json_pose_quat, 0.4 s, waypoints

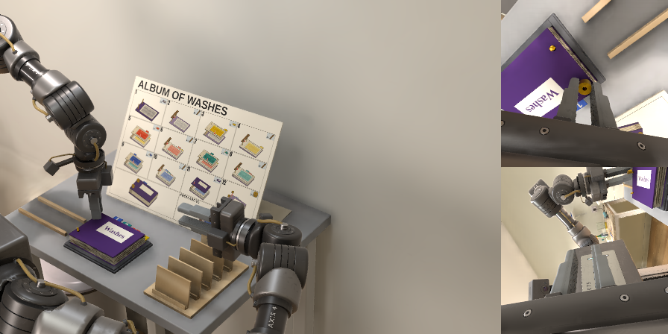R 443 -202 212, -28 96 0, 0 0 -100, 20. L 439 124 56, 0 0 -100, 67 74 0, 17. Camera -325 -1206 1136, 57 61 -54, 72 -69 -2
{"right": {"position": [0.443, -0.202, 0.212], "rotation": [0.701, -0.699, -0.100, 0.097], "gripper": 0.020}, "left": {"position": [0.439, 0.124, 0.056], "rotation": [0.000, -0.361, -0.932, 0.001], "gripper": 0.017}}

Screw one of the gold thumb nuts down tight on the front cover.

{"left": {"position": [0.439, 0.124, 0.053], "gripper": 0.013}}
